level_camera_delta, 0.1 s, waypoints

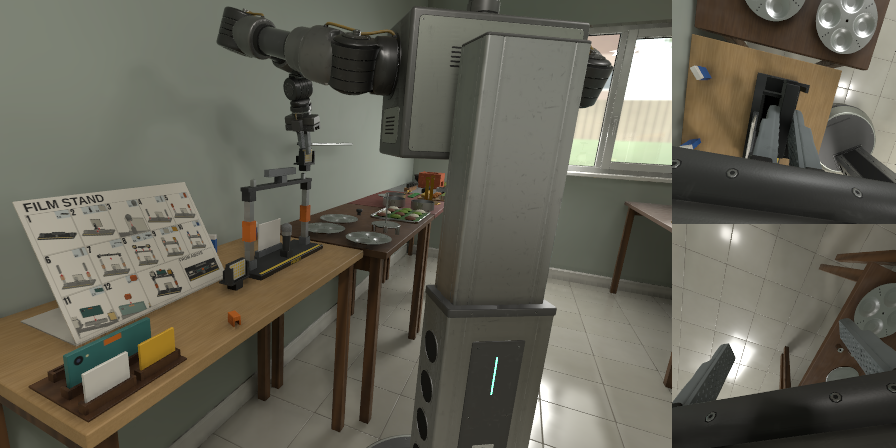R 474 48 1370, 0 100 0, -99 0 -13, 110. L -103 56 1330, 12 96 25, 90 0 -44, 11. Camera 417, 1 23 97, 100 -4 0

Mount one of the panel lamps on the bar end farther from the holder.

R500500500500501500500 L495502503500500500489
